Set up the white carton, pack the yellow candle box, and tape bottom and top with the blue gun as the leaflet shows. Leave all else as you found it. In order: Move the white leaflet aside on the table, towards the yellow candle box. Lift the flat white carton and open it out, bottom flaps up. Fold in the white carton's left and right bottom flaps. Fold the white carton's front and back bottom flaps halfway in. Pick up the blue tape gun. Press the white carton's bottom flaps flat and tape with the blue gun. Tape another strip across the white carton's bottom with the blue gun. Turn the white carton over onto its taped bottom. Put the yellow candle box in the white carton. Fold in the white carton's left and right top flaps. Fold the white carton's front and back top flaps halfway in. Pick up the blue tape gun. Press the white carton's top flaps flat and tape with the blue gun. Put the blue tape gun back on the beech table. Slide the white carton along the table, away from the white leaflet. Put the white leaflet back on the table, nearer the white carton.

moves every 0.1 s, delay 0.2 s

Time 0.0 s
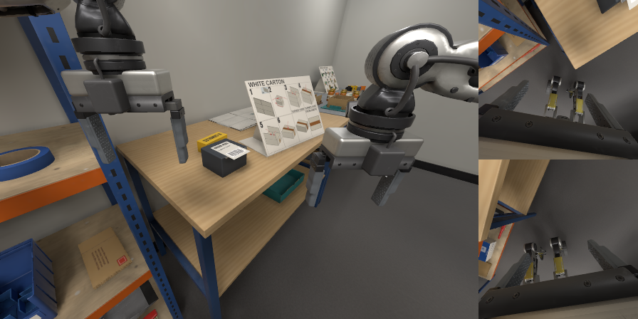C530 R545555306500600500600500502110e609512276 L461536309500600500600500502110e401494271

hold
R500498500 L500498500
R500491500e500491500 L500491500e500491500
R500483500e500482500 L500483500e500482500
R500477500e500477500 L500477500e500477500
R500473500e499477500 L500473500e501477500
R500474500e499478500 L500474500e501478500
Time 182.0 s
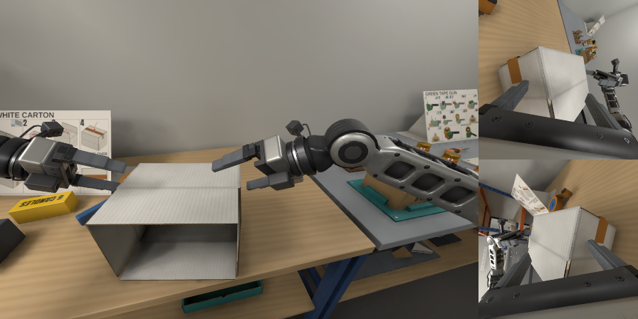C530 R495556324417549528556570544110e604550285 L437556322581549532558430459110e371536237

R498506494517500500500 L501506494518500501500
R499506495517500500500 L502506494518501500500
R499506494518500500500 L502506494518501500500
R498506494517500500500 L501505495516500500500
R499503497510500500500e500510495 L501503497510500500500e500503491
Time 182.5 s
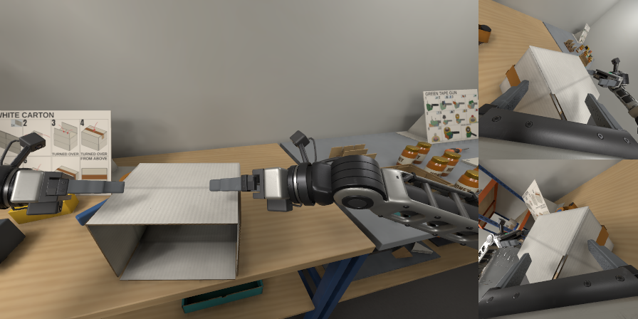C530 R494559320417537543556552565110e607555280 L438559319581536546559448438110e370536226

hold
L500500500
R500500500
Re502497500 L500500500
R496500501 L504500501
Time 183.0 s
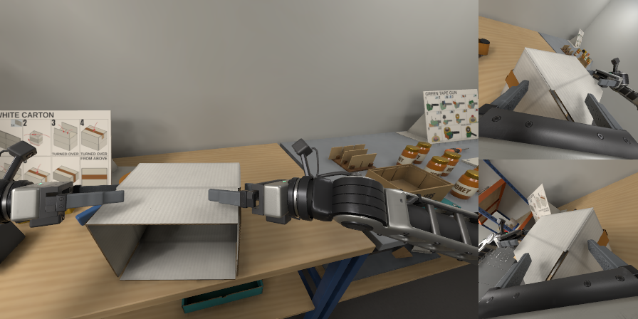C530 R494560319417531547556543571110e608560277 L438560318581530551559457432110e370536222

R493500503 L507500502
R492501502 L508500502
R493500500 L507500501
R494500500 L506500500
R493499499 L507499500
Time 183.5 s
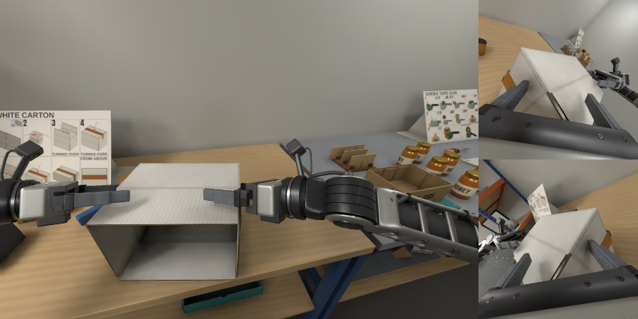C530 R491560320417531547556543570110e605560280 L440560319580531551559457432110e370536224

R494495498 L507496499
R495491498 L507492499
R495488498498497502500 L506488500497502499500
R495487500494497502500 L506487501494502498500
R495488502491497501500 L507487503491503498500
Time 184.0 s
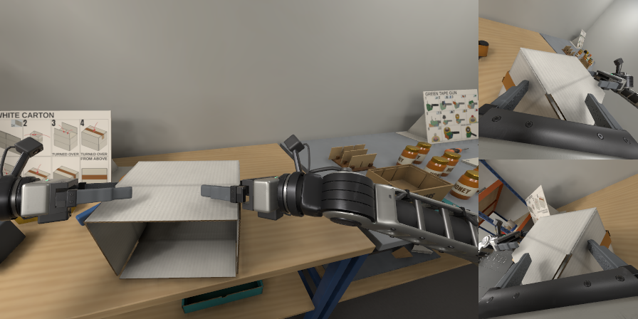C530 R491557321418532548558544569110e604559282 L441558319579533552561456434110e370536224

R495489504488498501500 L507488505488503498500
R495489505486498502500 L507489506486502498500
R496489506484497502500 L507489507485502498500
R496490507483497502500 L507490508483503498500
R496492508482497502500 L507492510482503498500
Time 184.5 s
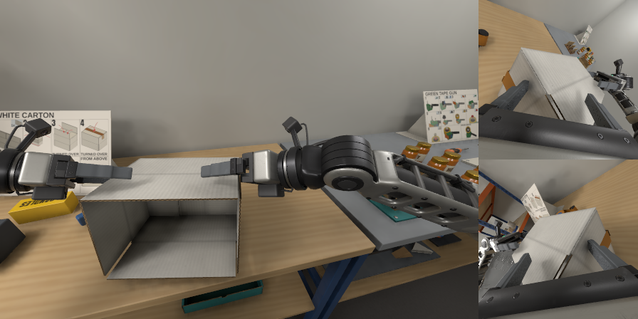C530 R491552324419543540558558557110e602551286 L441552322579543544561442446110e370536232

R495494508481497502500 L507495510481502498500
R496496508481498502500e488493510 L507496510481502498500
R495499509482498502500e489495509 L507498510482502497500
R496501509482498502500 L507501511482501497500
R495504509481498503500 L507504511481501497500
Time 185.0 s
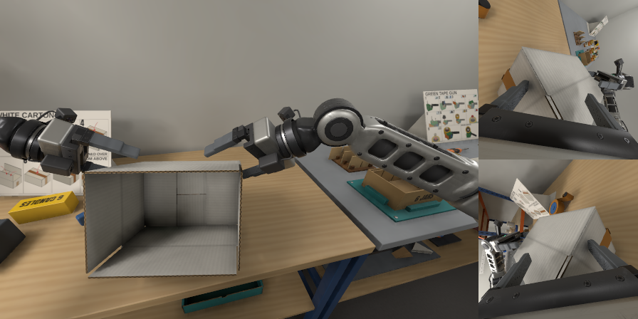C530 R491550330419554523559573534110e598546291 L441550328580554526560427469110e373535247

R495505509482498503500 L507505510482501497500e511496527
R495503505489498503500 L506503506489502497500e508496518
R495500500496499503500 L506500502
hold
hold
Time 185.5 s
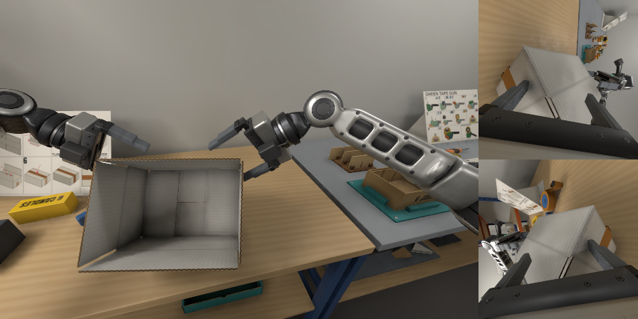C530 R492552334420559509559579516110e593546293 L442552332580558513560421487110e376533257

hold
hold
hold
R495504503492499503500 L506504505492500497500
R495509508484499503500 L506510510484500497500
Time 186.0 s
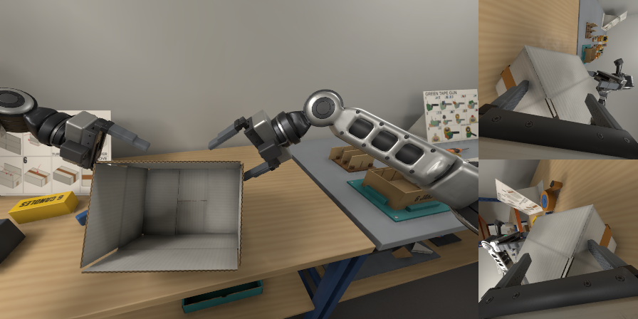C530 R492552334420559510559579516110e593546293 L442552332580558513560421487110e376533257

R495514512480499503500 L507515513481501497500
R496516511480499503500 L507516512481501497500
R495518510481499503500 L507519511480500497500
R495521511481500503500 L506521512480500497500
R495524511480500503500 L506525512481500497500
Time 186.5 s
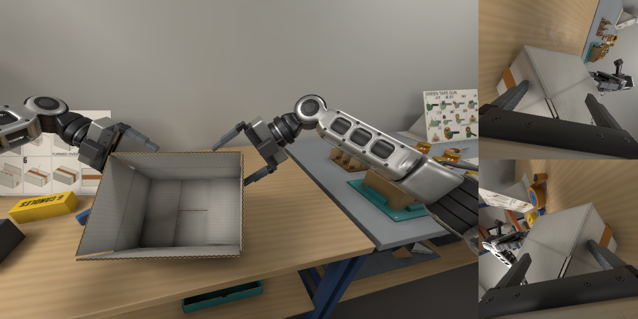C530 R492559339420559492560580492110e587548296 L442559338581559496559420510110e382533268

R496528511481500503500 L507527512481500497500
R495528510483500503500 L507528511483500497500
R495527508484501503500 L506527510485500497500
R495521506488501503500 L506522507488499497500
R495516504492501502500 L506516505492499497500
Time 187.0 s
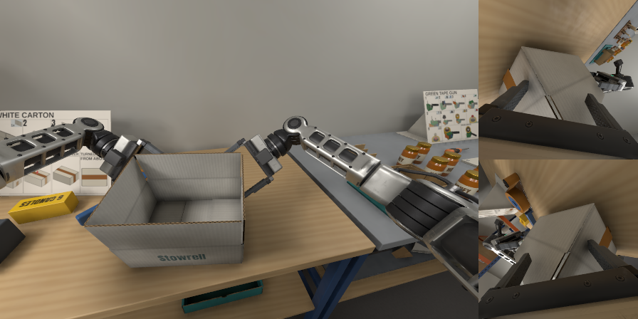C530 R492574346420553471560571464110e573554300 L442574344581553475558429539110e399540286

R496509501496501502500 L505509502
R498503500 L502503501
R503495500 L497495501500499498500
R508489500 L492489501
R512480500501500502500e513491499 L489480500501499499500
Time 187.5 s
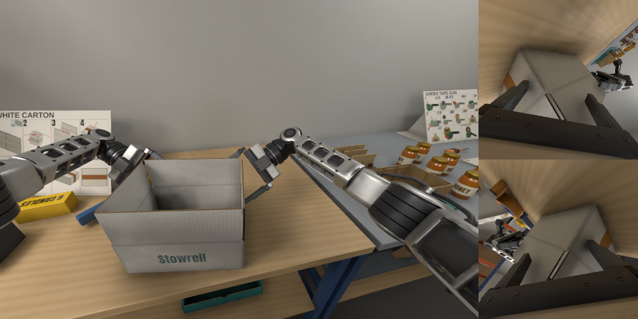C530 R493578347420550467560569458110e569555301 L442578346582549471557431544110e405543290

R511472499503500501500 L489472499503500499500
R508466496505500500500 L491466496505500500500
R506463493508500500500 L493463493508500500500
R506465489511500500500 L493465489511500500500
R507468486514500501500 L494469485514500500500
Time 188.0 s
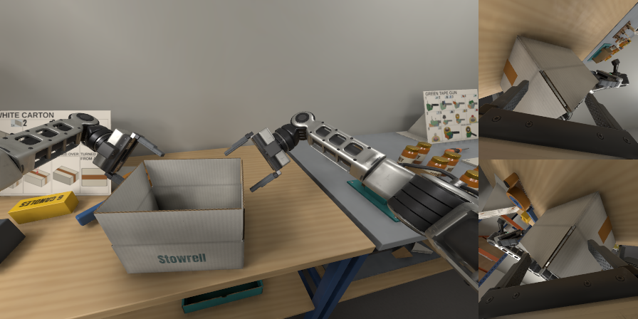C530 R498565346419551470559572462110e576551300 L438565345582551474557428541110e401538288

R508473483516500501500 L494473482516500500500
R508476480517500500500e529491487 L493475480517500500500e472490467
R507477479517500500500 L493477479517500500500
R507477479517500500500 L493477479517500500500
R507477479517500500500 L493478479517501500500
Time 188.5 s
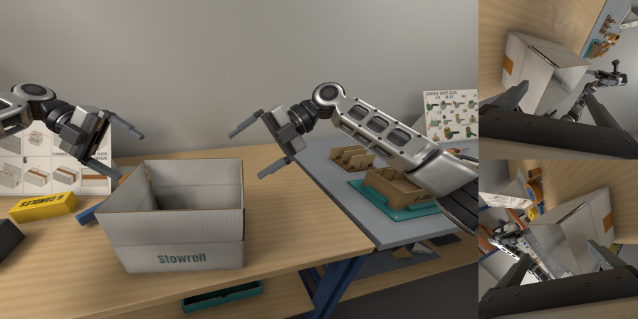C530 R502550337419556486558580484110e590546295 L434550336582557490557420519110e385532272

R507479481516499501500 L494478481516501500500
R504487488509499501500 L496487488510500500500
hold
R500500501500500500500 L500500501
hold
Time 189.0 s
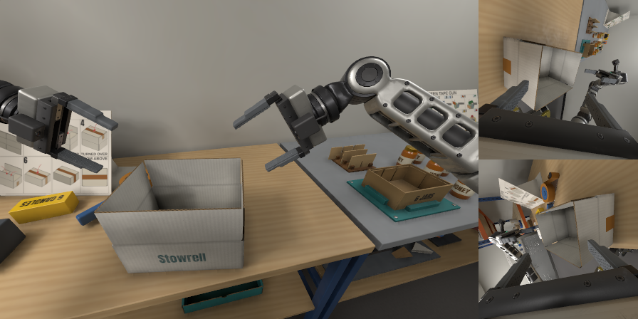C530 R505540328418557500557582504110e600542289 L431540327581558505558419498110e376531256

R500500499501499499493 L499501500499499500500
R500498499504495496500 L491507504495494504500
R501497499508491494483 L481514509490489509496
R502499499511488492500 L475517512487485513500
R502503498513486491471 L472519513485482515497
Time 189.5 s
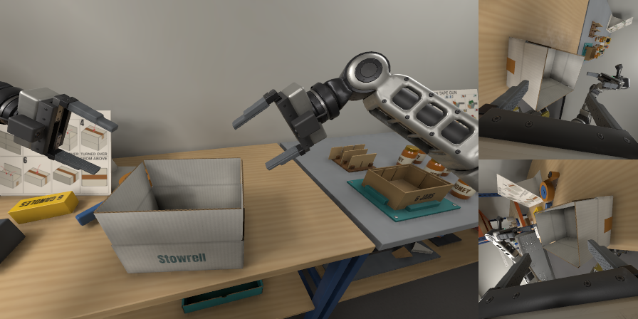C530 R505539328420560499560579511110e599542290 L429542328579561506561421506108e376531256

R503506498514484489500 L468520513485479516500
R504509498514482488476 L465522513484477517500e504491506
R505510499514481488500 L464523512485477518500
R506510499514480488487 L463523511486476518495
R507508500514480487500 L462523509488475518500
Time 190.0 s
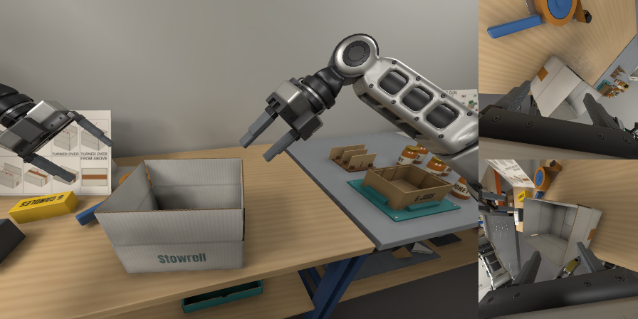C530 R507542327434575494564560547069e594537294 L412553335555583510569448551103e378528259

R507505500514479487488 L461521508489475518497
R508504500512479487500e491486504 L461519507490474519500
R509504500511479486487 L461518506491474519500
R510502500510479486500 L461515505493474519500
R510501501509478486487e491483502 L460513504494474519495
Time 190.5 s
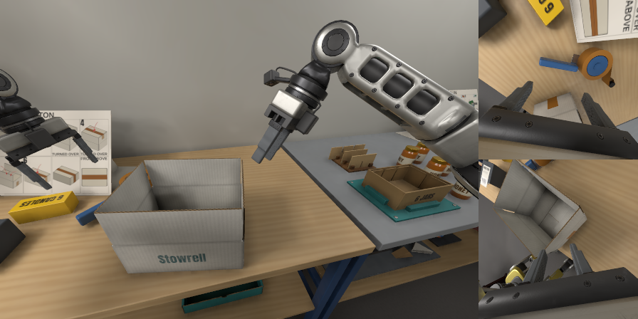C530 R511546327456590493549530582032e589532297 L391565339519598507546484587095e380525264

R511501501508478486500e494476499 L461509503496474520500
R512500501508479486491e495472497 L462507502497474520500
R512498501506481487500e495472496 L464505502498475519500e510495512
R511498502505482487491e494473495 L467504501499478518496
R510498502504484488500e494477495 L471501501500481517500
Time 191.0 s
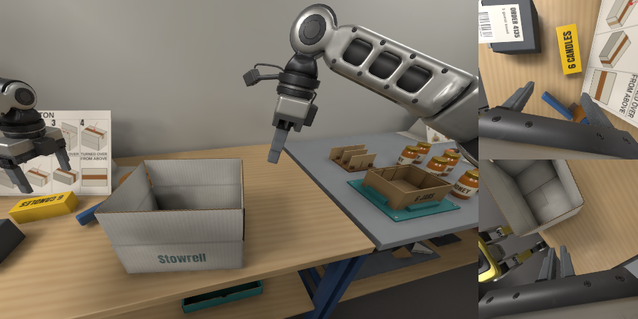C530 R517546328483599497517506598009e584521297 L369570340482598497501503600090e384524269

R508498501503487490500e494482496 L476501500500484515500
R505498501501492495500e497489497 L486500500500491509500
L495500500500497503500
R500500500500500500500
hold
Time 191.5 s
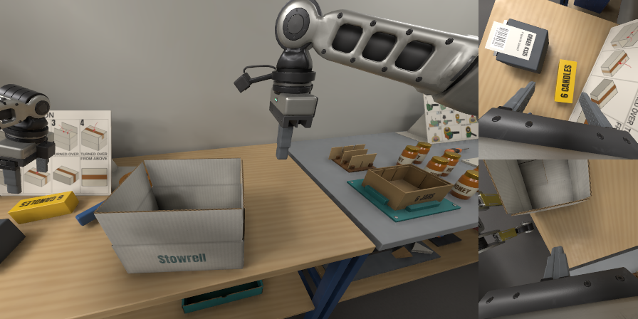C530 R521545329500600500494500600000e582510295 L357571340461591488472500596086e389523275

hold
hold
L501501499
R499501499
hold
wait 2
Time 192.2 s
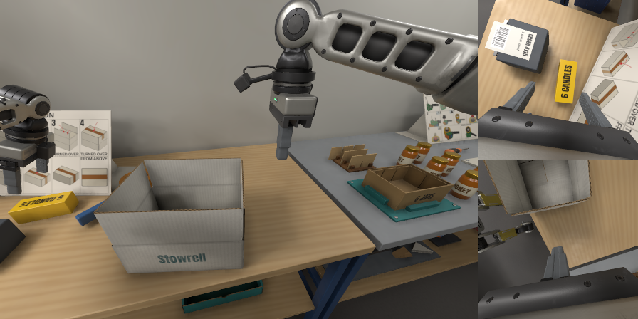C530 R521545328500600500494500600000e581510295 L357571340461591489473500596086e388523275

B503500500
B511500500
B518500500
B516500500
hold
hold
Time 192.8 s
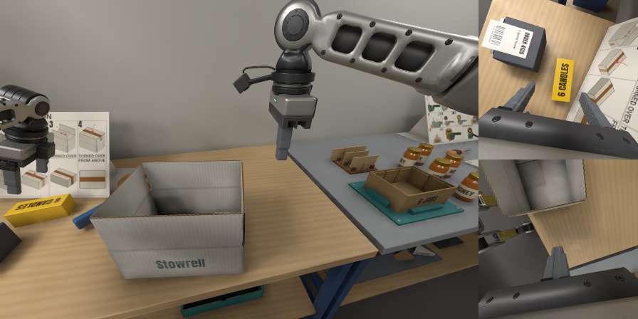C530 R521545328500600500494500600000e581510295 L357571340461591489473500596086e388523275

hold
hold
hold
L500500500
hold
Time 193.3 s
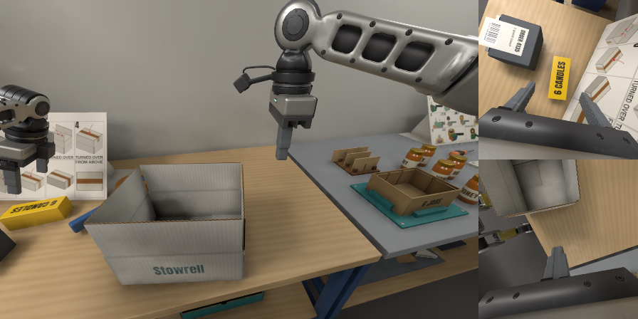C530 R521545328500600500494500600000e581510295 L357571340461591489473500596086e388523275

hold
L493517500500498500500
L487533500500495500500
L484541500500494500500
L485539501501495500500
L488532499
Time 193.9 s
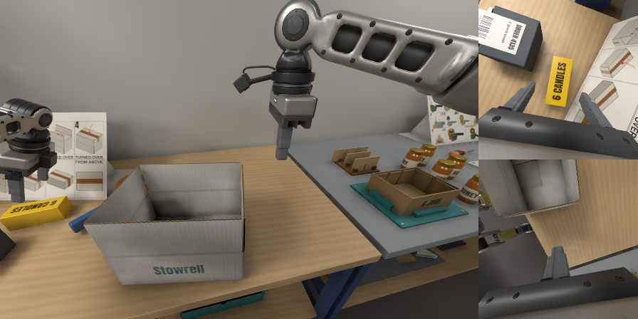C530 R521545328500600500494500600000e582510295 L353583340462591486467501594086e390529277

L491525498
L493522498
L493522498
L493522497
L493520497
